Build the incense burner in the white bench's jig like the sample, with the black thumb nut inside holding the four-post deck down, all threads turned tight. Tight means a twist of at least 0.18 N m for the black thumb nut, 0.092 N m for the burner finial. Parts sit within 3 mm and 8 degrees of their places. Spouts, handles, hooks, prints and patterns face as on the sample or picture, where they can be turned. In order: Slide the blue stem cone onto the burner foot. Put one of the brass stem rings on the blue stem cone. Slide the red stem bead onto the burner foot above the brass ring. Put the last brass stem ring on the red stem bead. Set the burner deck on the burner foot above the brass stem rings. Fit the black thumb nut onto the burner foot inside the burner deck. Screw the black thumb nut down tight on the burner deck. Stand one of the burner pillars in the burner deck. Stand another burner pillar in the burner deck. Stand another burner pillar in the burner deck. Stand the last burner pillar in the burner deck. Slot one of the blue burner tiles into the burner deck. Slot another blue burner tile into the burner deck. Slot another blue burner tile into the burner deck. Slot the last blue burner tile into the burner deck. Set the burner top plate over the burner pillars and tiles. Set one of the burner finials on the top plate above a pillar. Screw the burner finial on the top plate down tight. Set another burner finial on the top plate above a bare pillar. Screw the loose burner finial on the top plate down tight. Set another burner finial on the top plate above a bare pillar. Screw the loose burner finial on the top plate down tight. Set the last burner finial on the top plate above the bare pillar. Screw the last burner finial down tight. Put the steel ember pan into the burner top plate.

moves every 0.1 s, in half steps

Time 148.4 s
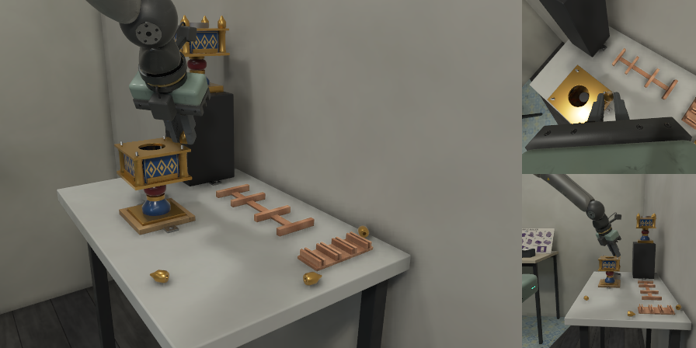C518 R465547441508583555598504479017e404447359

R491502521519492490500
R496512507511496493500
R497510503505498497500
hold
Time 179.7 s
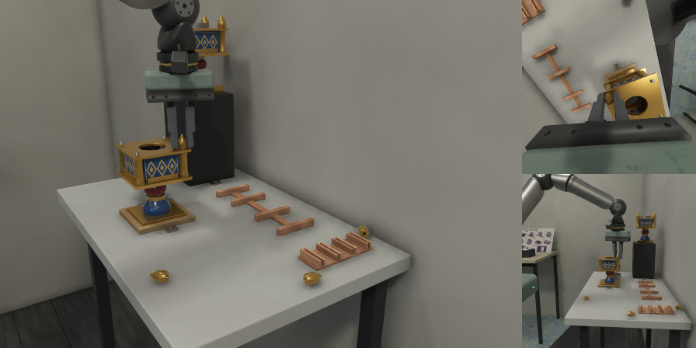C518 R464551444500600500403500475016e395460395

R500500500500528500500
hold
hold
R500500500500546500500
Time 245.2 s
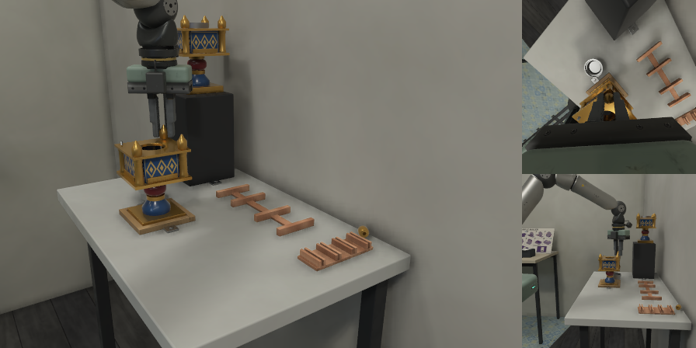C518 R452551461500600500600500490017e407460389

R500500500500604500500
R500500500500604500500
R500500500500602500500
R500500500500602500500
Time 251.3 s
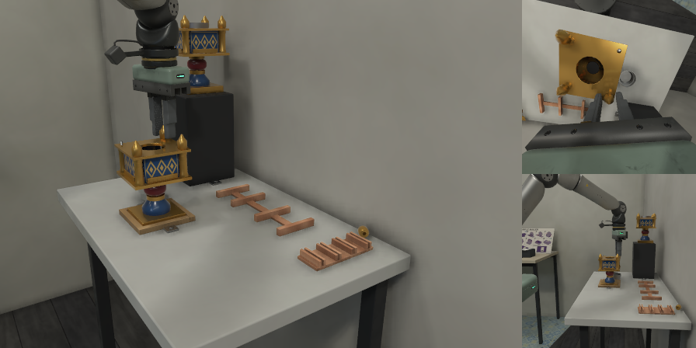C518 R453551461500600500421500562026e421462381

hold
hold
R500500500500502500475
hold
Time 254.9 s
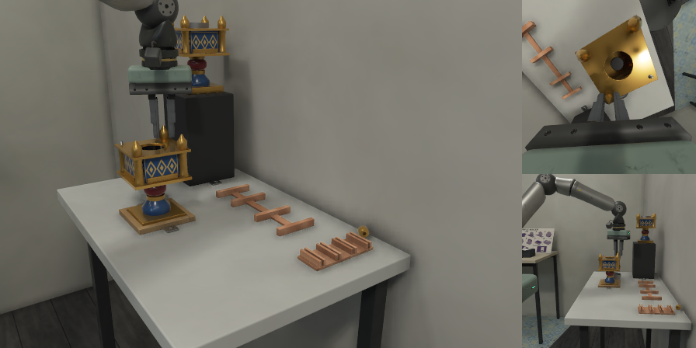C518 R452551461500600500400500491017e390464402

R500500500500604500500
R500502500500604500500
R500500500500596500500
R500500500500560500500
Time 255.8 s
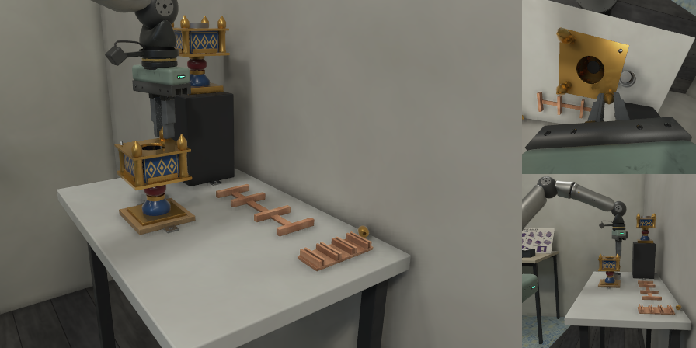C518 R453551461500600500421500562022e385467406

hold
hold
R500500500500476500500e500500500
R500500500500434500500
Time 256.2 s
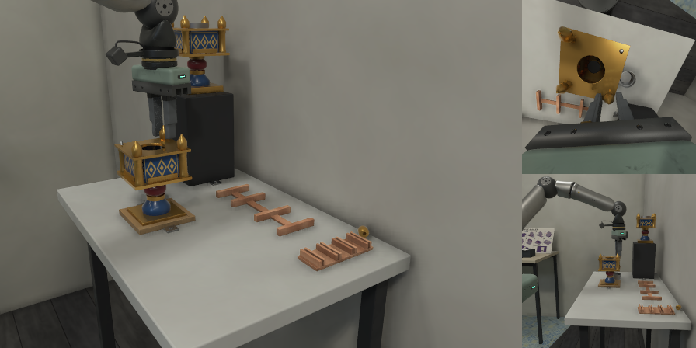C518 R452551461500600500417500556026e385467406

R500500500500406500500
R501500498500398500500
R500500500500398500500
R500500500500398500500
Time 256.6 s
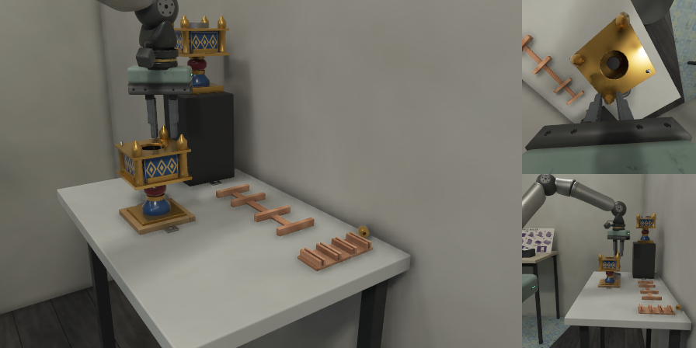C518 R453551461500600500401500486026e390464402

R500500500500396500500
R500500500500396500500
R499500502500396500500
R500500500500396500500
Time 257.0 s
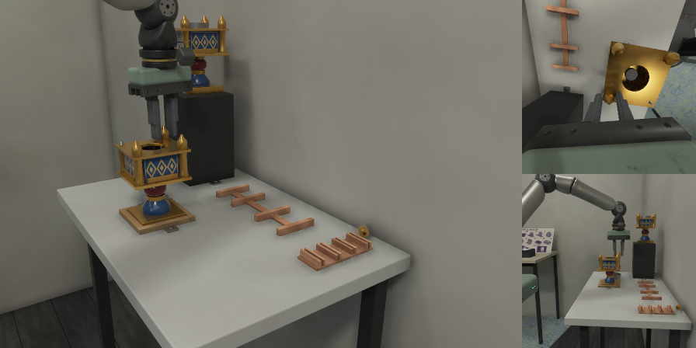C518 R453551461500600500441500419026e395462398

R500500500500398500500
R500500500500398500500
R500500500500396500500
R500500500500396500500
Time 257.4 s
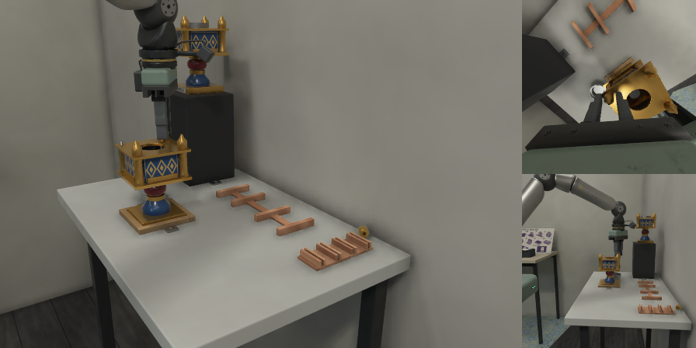C518 R452551461500600500515500401026e399461395

R500500500500396500500e515498491
R500500500500396500500
R500500500500398500500
R501500498500398500500
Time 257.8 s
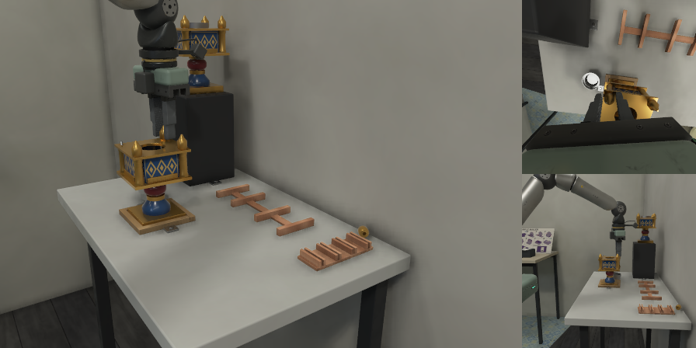C518 R453551461500600500580500441026e403460392

R500500500500396500500
R499500502500396500500
R500500500500396500500
R500500500498396499500
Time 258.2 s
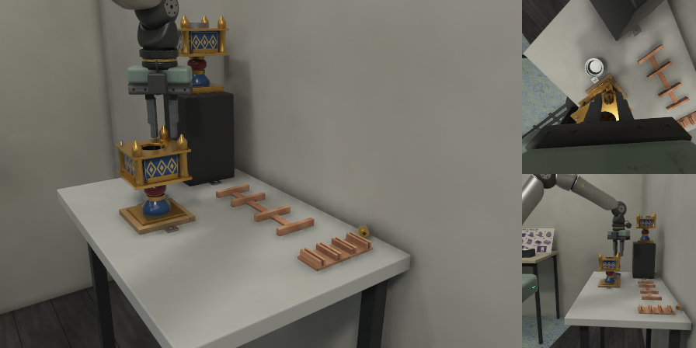C518 R452551461500600500599500515026e408460389

R500500500500396500500
R500500500500398500500
R501500498500398500500
R500500500500396500500
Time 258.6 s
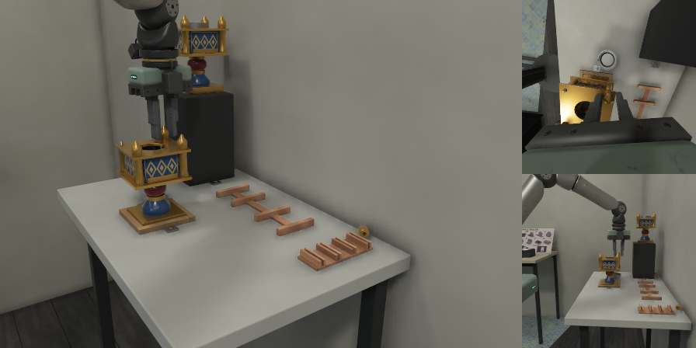C518 R452551461500600500559500581026e412461386

R500500500500396500500
R500500500500398500500
R500500500500396500500e515502491
R500500500500396500500
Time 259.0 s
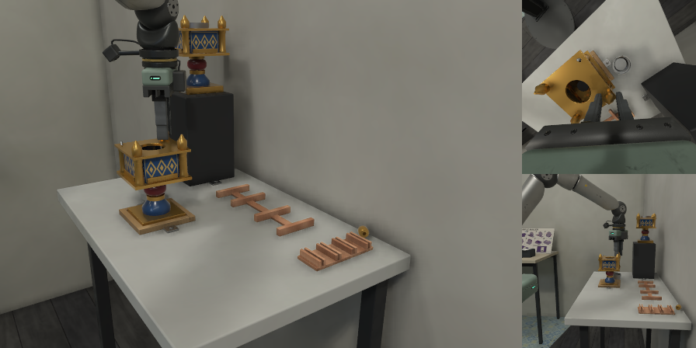C518 R453551461500600500484500599026e416461384

R499500502500398500500
R500500500500398500500
R500500500502420501500
R500500500502460501500
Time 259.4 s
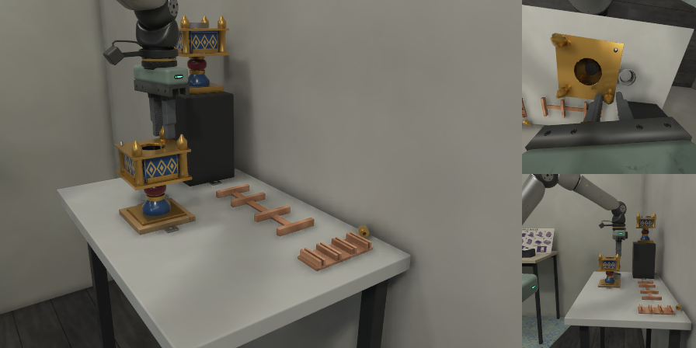C518 R452551461500600500424500565026e421462382

R501500498500490500500
hold
hold
R500500500500502500475
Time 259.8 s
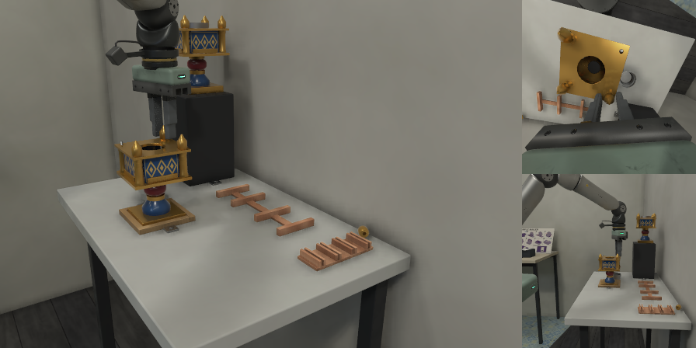C518 R453551461500600500421500561026e421462381

hold
R500500500500500500500
hold
R500500500500524500500
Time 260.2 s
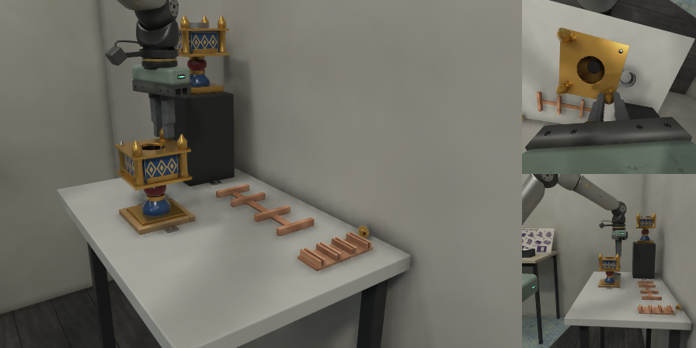C518 R452551461500600500422500563017e421462382

R500500500500568500500
R500500500500600500500
R500500500500608500500
R500500500500608500500
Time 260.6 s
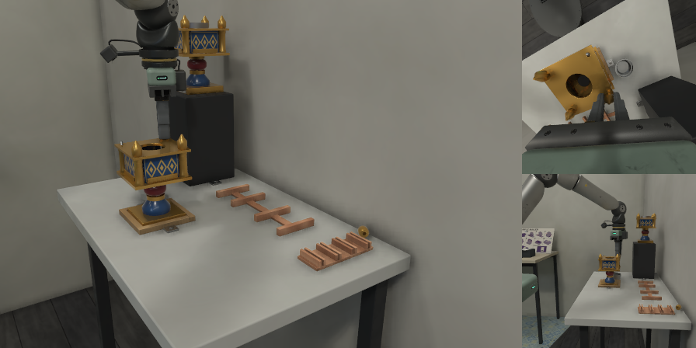C518 R452551461500600500484500599017e417461384

R500500500500610500500
R500500500500610500500
R500500500500610500500
R500500500500610500500
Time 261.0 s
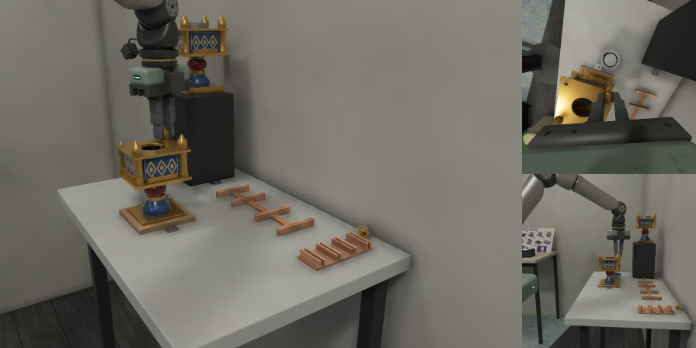C518 R452551461500600500563500578017e412461386

R500500500500608500500
R500500500500608500500
R500500500500610500500e473500517
R500500500500610500500
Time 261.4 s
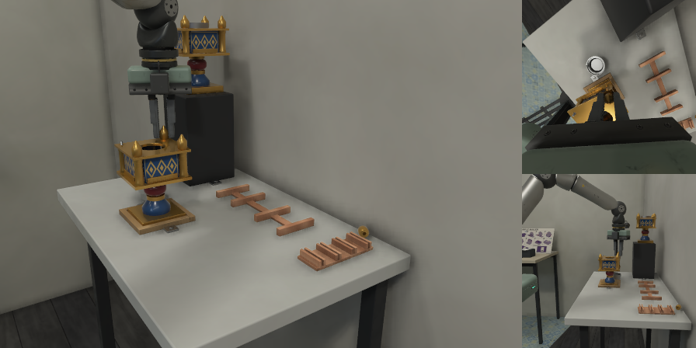C518 R452551461500600500600500507017e408460389

R500500500500610500500
R500500500500608500500
R500500500500610500500
R500500500500596500500
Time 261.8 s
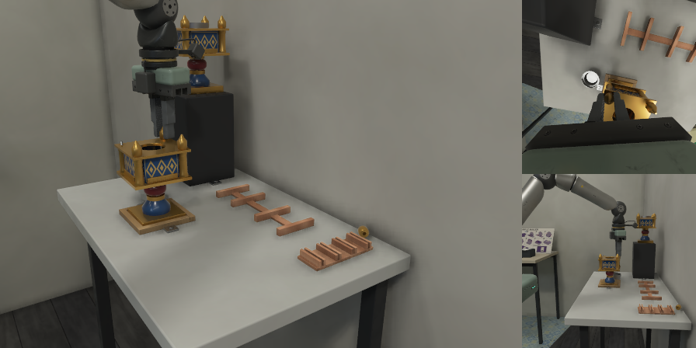C518 R452551461500600500574500433017e403460392

R500500500500570500500
R500500500500542500500
R500500500500518500500
hold
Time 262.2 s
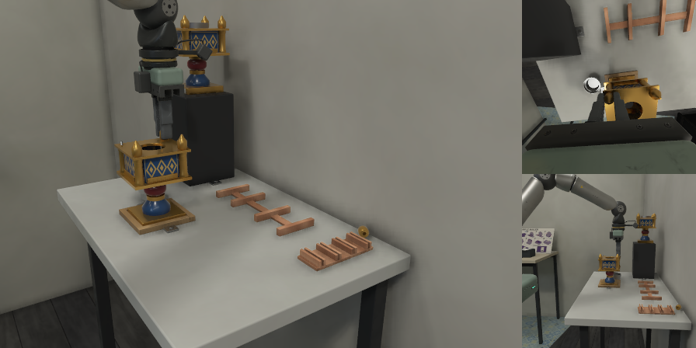C518 R452551461500600500554500416016e401461393

hold
R500500500500500500510
R500500500500500500509
hold
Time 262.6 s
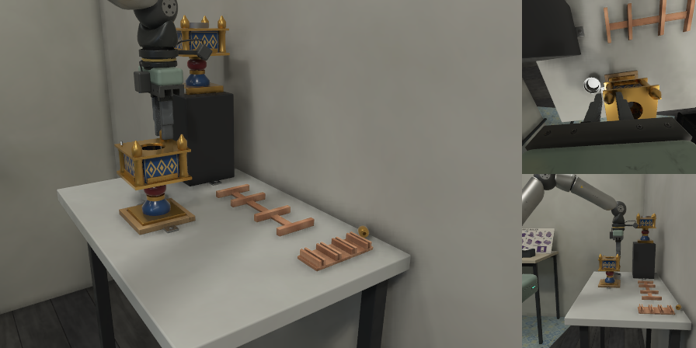C518 R452551461500600500554500416025e401461393

hold
hold
hold
R500502500500500500475
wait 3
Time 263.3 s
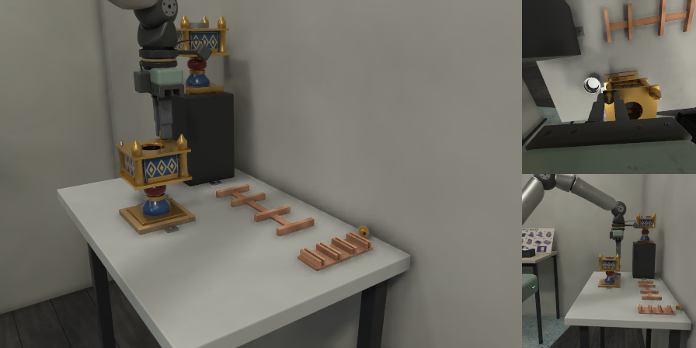C518 R452551461500600500554500416016e401461393

R500502500500514500500
R500502500500536500500
R500502500500552500500
R500502500500558500500
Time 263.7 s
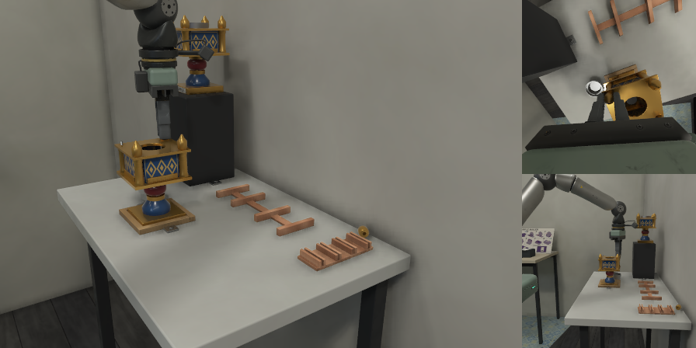C518 R452551461500600500529500404017e400461394

R500502500500556500500
R500500500500552500500
R500500500500538500500
R500500500500518500500
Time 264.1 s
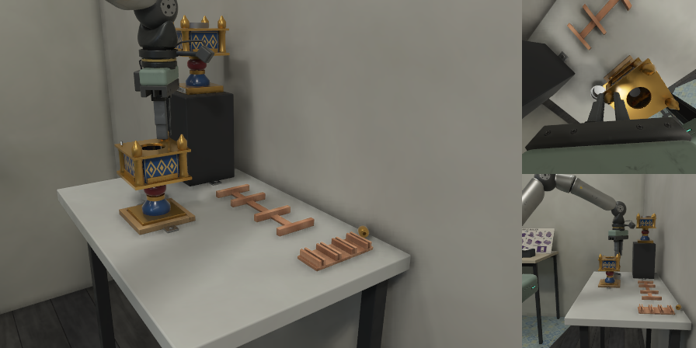C518 R452551461500600500497500400017e398461395

hold
hold
R500500500500500500510
R500500500500500500508
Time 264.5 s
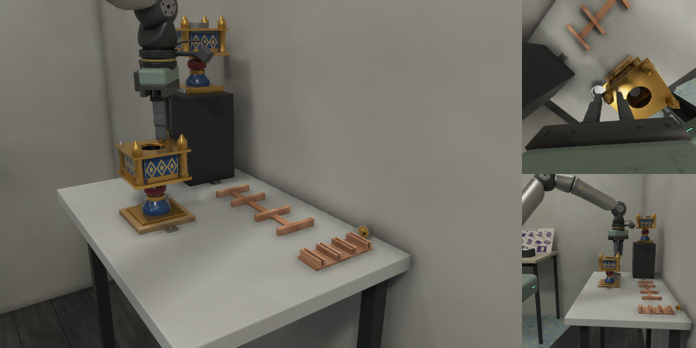C518 R452551461500600500497500400026e398461395

hold
hold
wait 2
R500480500500500500503
R506462499
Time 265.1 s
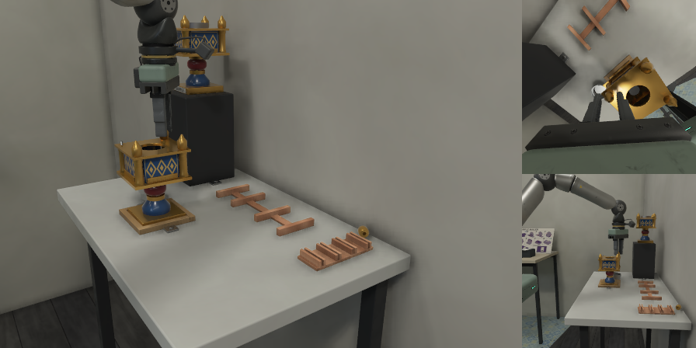C518 R453548461500600500497500400028e398461395

R529458490504490495500
R556468479505478491500
R579488470507472488500
R592512467509468486500
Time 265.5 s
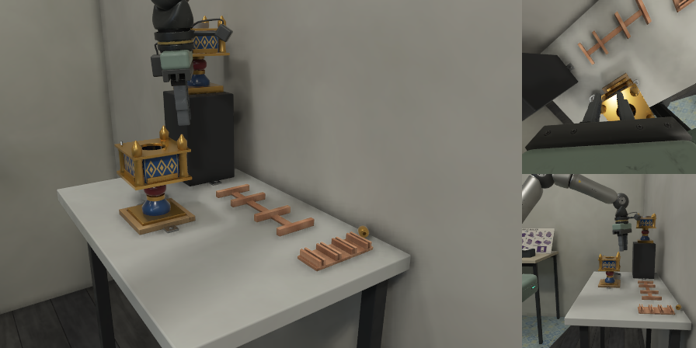C518 R466544456507600505513504401028e401459391

R597528464510468485500
R597532464510468485500
R596534465510468485500
R595538467510466485500
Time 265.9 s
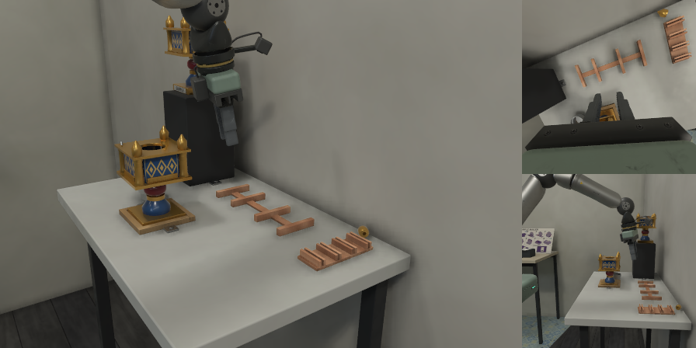C518 R487551448515598515538508408028e411461387

R595540467508466484500
R595540467507468485500
R592538467509468486500
R592540467510468485500
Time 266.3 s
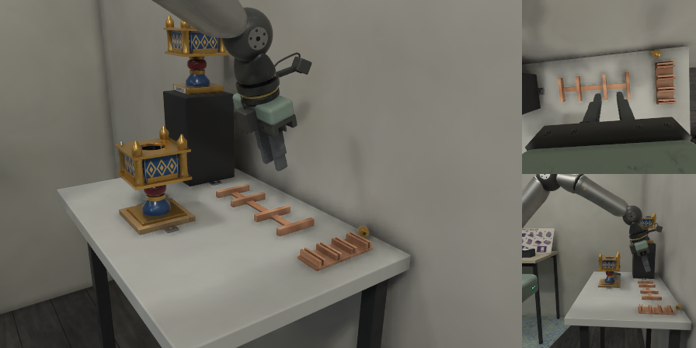C518 R508560441521594526561508421028e424465383

R590540466510468485500e568532471
R591542469510466485500
R591542469510466485500
R589542467510468485500
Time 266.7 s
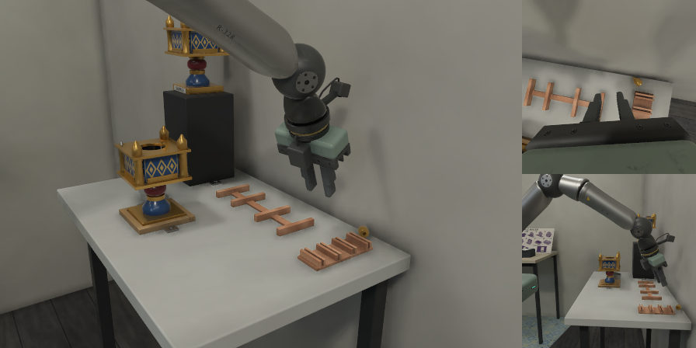C518 R528569434523590538579506439028e441474375

R585544469508468484500
R577544473507470485500
R555538481506478489500
R530530489505486494500
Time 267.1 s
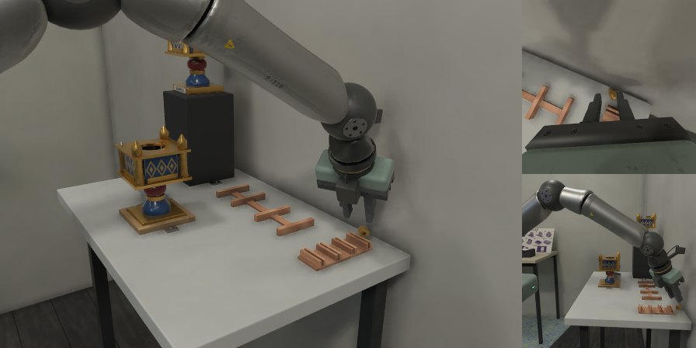C518 R542578429523585547590501456028e455488366

R511516496
R504504498501498498500
hold
hold
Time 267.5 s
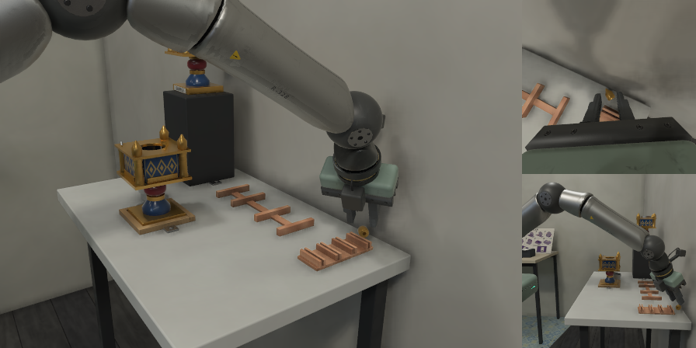C518 R543579428522585548591500458028e457490364

R502516504
R502528507
R504530508
R502522507
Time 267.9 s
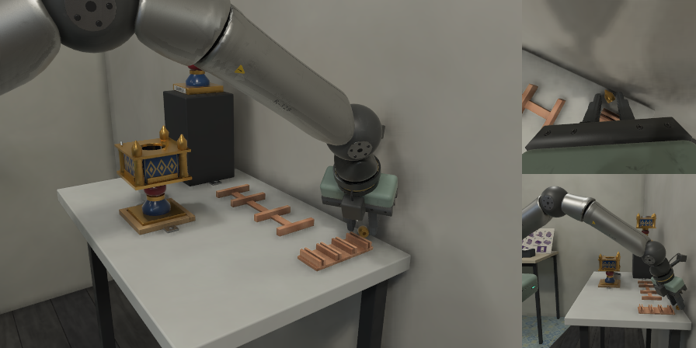C518 R544584430522585548590500457028e458493365

R500514503
hold
hold
hold
R500500500500500500473
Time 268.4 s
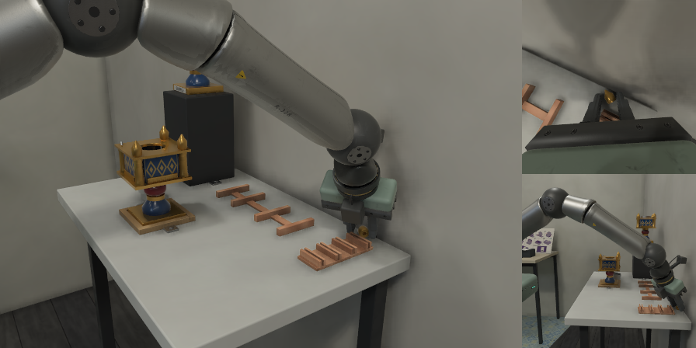C518 R544585430522585548590500457028e459494365

hold
hold
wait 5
R500496500
R494482498500496500500
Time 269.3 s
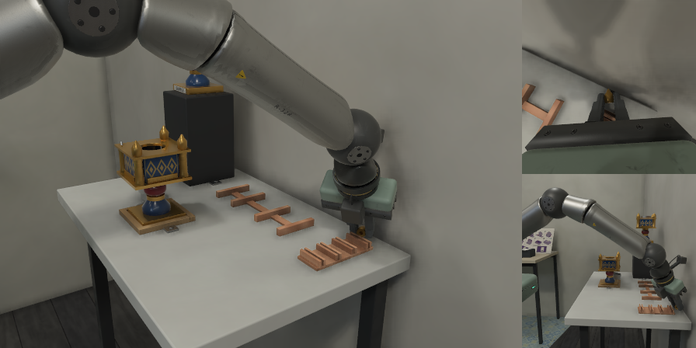C518 R544585430522585548590500457017e459494365

R482466493500492500500
R452462483500486500500
R419470472500480500500
R401480465500476500500
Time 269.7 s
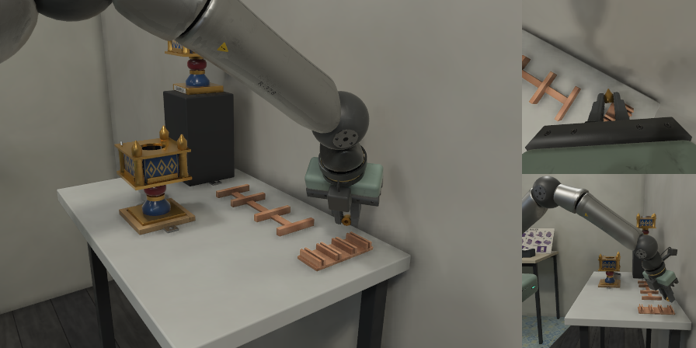C518 R534578426518585550594500467017e454484359

R396490463500474500500
R393500463500472503500
R394506462500472503500
R400516464499474502500
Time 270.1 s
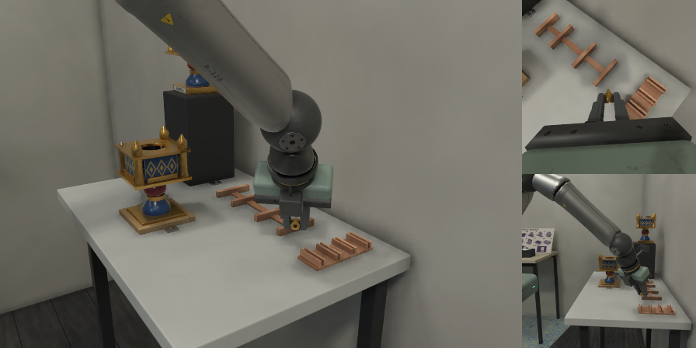C518 R511577418508585553599500486017e447472347

R410524467500476500500
R440532479502482501500
R470534489502490501500
R488524498
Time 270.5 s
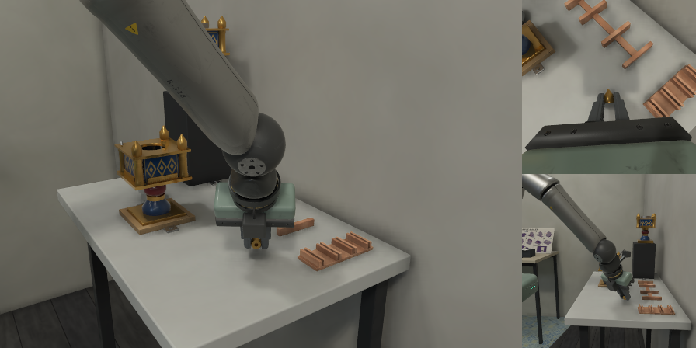C518 R497584413501584554600500499017e446472340

hold
hold
hold
R501504498
R501506498
